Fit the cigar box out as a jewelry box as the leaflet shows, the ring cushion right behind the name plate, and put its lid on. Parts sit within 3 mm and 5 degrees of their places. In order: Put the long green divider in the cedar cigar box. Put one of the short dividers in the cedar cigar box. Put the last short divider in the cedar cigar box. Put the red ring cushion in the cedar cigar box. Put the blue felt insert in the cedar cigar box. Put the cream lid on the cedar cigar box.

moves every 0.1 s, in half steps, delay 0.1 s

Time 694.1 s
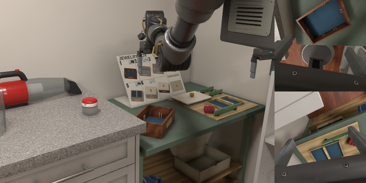C519 R646584560500600500409500458110e695490536 L518574540500600500591500542110e529542466

hold
B504500500
B514500500
B527500500
B539500500
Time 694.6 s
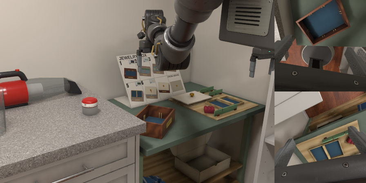C519 R644583564500600501409500458110e693490542 L516573544500600501591500542110e527542472

B549500500
B556500500
B558500500
B555500500
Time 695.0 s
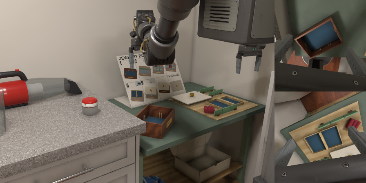C519 R632584590500600500409500458110e683490563 L504575569500600500591500542110e517542493

B550500500
B541500500
B530500500
B518500500
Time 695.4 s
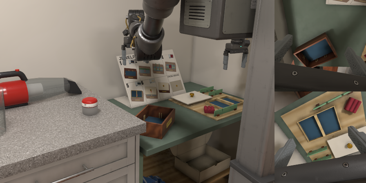C519 R625584605500600499409500458110e675490580 L497575585500600499591500542110e509542509

B506500502
B500500510
B499500523
R496498497 L496498497 B499500536
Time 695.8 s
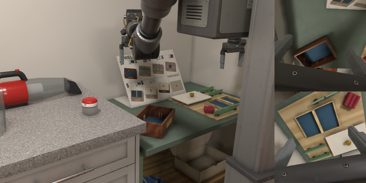C519 R619584606500600500411500454110e670490584 L492574579500600500589500546110e507542508

L492504502 B499500547
R491502504 L492506502 B500500557
B500500565
L498498496 B500500570
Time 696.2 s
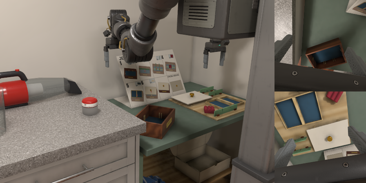C519 R589584611500600500421500439110e647490596 L470575561500600500579500561110e499542494

R500496496 B500500574
B500500575
L499500498 B500500575
B500500573
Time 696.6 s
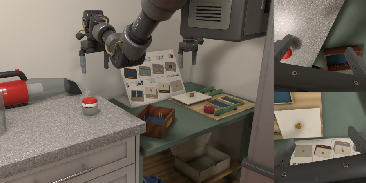C519 R553584607500600500437500423110e612490607 L448574532500600500563500577110e491542474

B500500567
B500500561
L503498501 B500500551
R503500501 B500500541
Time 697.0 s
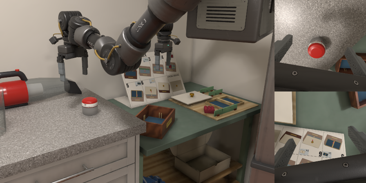C519 R529584600500600500450500414110e583490609 L437575509500600500550500586110e489542456

R504502503 B500500530
R504502503 L502500504 B500500516
R505500502 L503500505
L504498503
